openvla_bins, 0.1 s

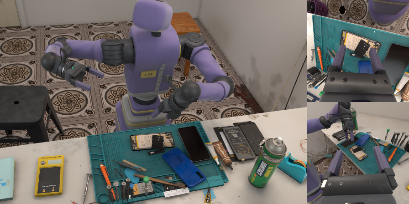R -201 -71 1073, 90 39 -21, -42 59 -68, 68. L 29 48 1128, -49 46 73, 85 9 52, 52. Camera 918, 8 -73 -68

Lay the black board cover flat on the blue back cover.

128 128 128 128 128 128 255 127 134 129 120 141 126 195
